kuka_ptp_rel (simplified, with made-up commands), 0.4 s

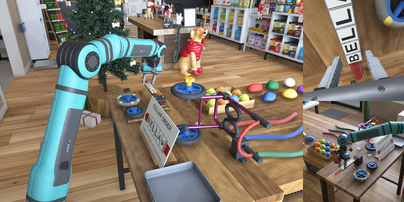R joints -53 23 79 18 74 -52, 518 713 96, -19 24 -95, -97 -20 15, 48. Camera 378 -570 598, 11 89 -44, 99 -13 -1

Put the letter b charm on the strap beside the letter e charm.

PTP_REL {A1 0.14, A2 -0.19, A3 -6.02, A4 -3.76, A5 6.39, A6 2.30}
